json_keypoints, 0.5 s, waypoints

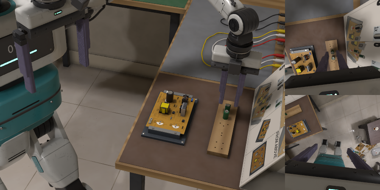R 305 5 317, 0 0 -100, 0 -100 0, 128. L 444 480 59, 0 0 -100, 87 49 0, 32. Base. Camera 976 -418 877, -55 56 -62, 70 71 2
{"right": {"points": [304.9, 4.7, 437.5, 304.9, 78.7, 317.5, 304.7, -69.3, 317.5]}, "left": {"points": [444.8, 479.4, 179.2, 467.2, 492.3, 59.1, 421.6, 466.8, 59.2]}, "base": [0.0, 0.0, 0.000]}

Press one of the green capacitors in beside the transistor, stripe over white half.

{"left": {"points": [444.1, 479.4, 161.1, 466.7, 492.4, 41.1, 421.1, 466.8, 41.1]}, "base": [0.1, 0.0, 0.000]}
